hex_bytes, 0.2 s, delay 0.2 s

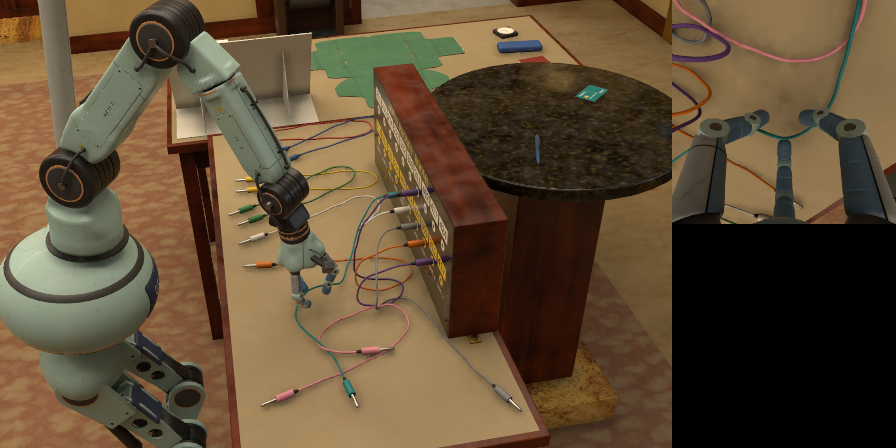R -93 1048 1226, 15 99 3, -97 15 -17, 39, tips 0 -28 147, 24 14 146, -23 14 147. Base. Camera 1085, -2 58 81, 100 4 0

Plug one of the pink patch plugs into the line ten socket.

8167E879780A8087FEB99800800800800800800800800800800800800
